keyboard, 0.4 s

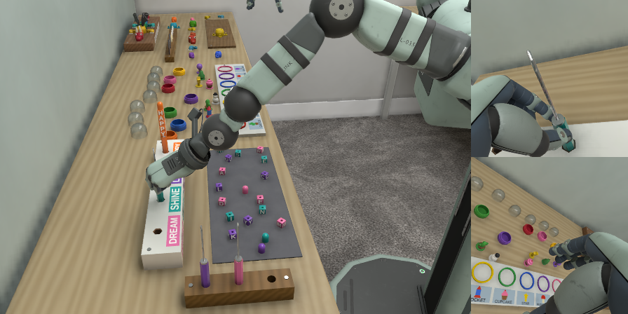R 83 270 1216, 0 100 0, -89 0 46, 81, tips 13 -10 103, 18 89 104, 3 90 105, -11 90 102. L -169 514 691, -28 86 43, 84 1 54, 2, tips 13 -29 105, 13 -50 106, 5 -37 55, -9 -36 48. Base. Camera 600, -1 54 84, 100 1 0

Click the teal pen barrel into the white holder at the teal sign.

L> f2 x2
